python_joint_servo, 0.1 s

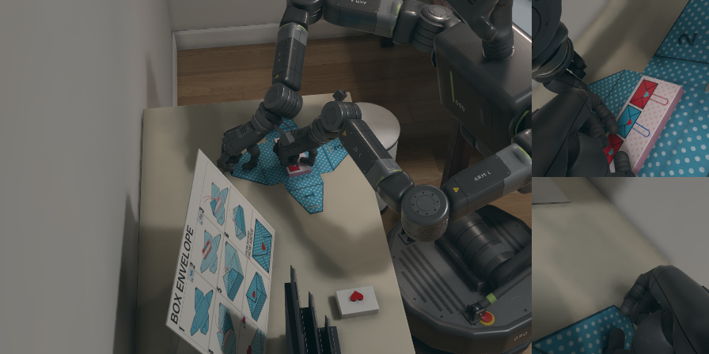R joints 115 45 -113 102 48 -62 84, 634 -227 0, 12 -2 -99, 97 -19 12, 8, tips 17 29 106, 18 61 106, 6 44 74, -10 40 66, -22 39 60. L joints 92 1 -82 93 48 -73 51, 499 -173 9, 2 -2 -100, -76 65 -3, 11, tips 16 -29 104, 18 -66 106, 6 -43 73, -10 -40 65, -21 -39 58. Torso joints 129. Camera 1109 971 1352, -29 -62 -73, -89 45 -3
right.servo_j([2.002, 0.791, -1.968, 1.786, 0.833, -1.075, 1.474])
right.gripper.move(0.008)
right.move_thumb(0.017, 0.029, 0.106)
right.move_index(0.018, 0.061, 0.106)
right.move_middle(0.006, 0.044, 0.074)
right.move_ring(-0.010, 0.040, 0.066)
right.move_little(-0.022, 0.039, 0.060)
left.servo_j([1.598, 0.024, -1.425, 1.615, 0.839, -1.267, 0.887])
left.gripper.move(0.011)
left.move_thumb(0.016, -0.029, 0.104)
left.move_index(0.018, -0.066, 0.106)
left.move_middle(0.006, -0.043, 0.073)
left.move_ring(-0.010, -0.040, 0.065)
left.move_little(-0.021, -0.039, 0.058)
torso.move(0.129)

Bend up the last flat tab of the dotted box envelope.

right.servo_j([2.007, 0.795, -1.962, 1.785, 0.879, -1.077, 1.448])
right.gripper.move(0.010)
right.move_index(0.017, 0.065, 0.108)
right.move_middle(0.006, 0.044, 0.073)
left.servo_j([1.590, 0.028, -1.435, 1.615, 0.831, -1.263, 0.889])
left.gripper.move(0.016)
left.move_thumb(0.017, -0.026, 0.106)
left.move_index(0.017, -0.069, 0.107)
left.move_ring(-0.010, -0.040, 0.066)
